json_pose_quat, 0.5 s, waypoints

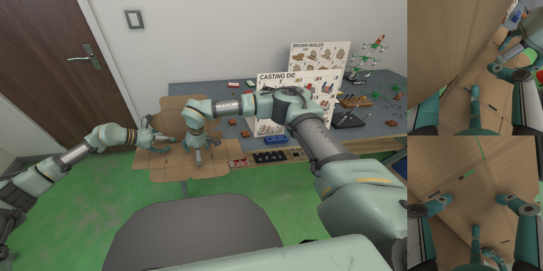R 483 -36 16, 0 0 -100, -49 87 0, 84, tips 0 -55 146, 44 25 146, -38 24 145. L 544 85 51, 24 -80 -55, -47 -59 65, 52, tips 0 34 147, 28 -18 146, -30 -17 147. Base. Head -8 48. Camera 101 -10 561, 66 -9 -74, -14 -99 0
{"right": {"position": [0.483, -0.036, 0.016], "rotation": [0.002, -0.254, 0.967, 0.000], "gripper": 0.084, "thumb": [0.000, -0.055, 0.146], "index": [0.044, 0.025, 0.146], "middle": [-0.038, 0.024, 0.145]}, "left": {"position": [0.544, 0.085, 0.051], "rotation": [0.419, 0.866, -0.166, 0.218], "gripper": 0.052, "thumb": [0.000, 0.034, 0.147], "index": [0.028, -0.018, 0.146], "middle": [-0.030, -0.017, 0.147]}, "base": [0.000, 0.000, 0.000], "head": [-0.140, 0.836]}

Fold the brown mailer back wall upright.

{"right": {"position": [0.483, -0.038, 0.003], "rotation": [0.000, -0.257, 0.967, 0.002], "gripper": 0.088, "thumb": [0.000, -0.056, 0.147], "index": [0.044, 0.026, 0.147], "middle": [-0.043, 0.025, 0.146]}, "left": {"position": [0.542, 0.082, 0.033], "rotation": [0.401, 0.862, -0.221, 0.217], "gripper": 0.049, "thumb": [0.000, 0.036, 0.147], "index": [0.023, -0.017, 0.145]}}
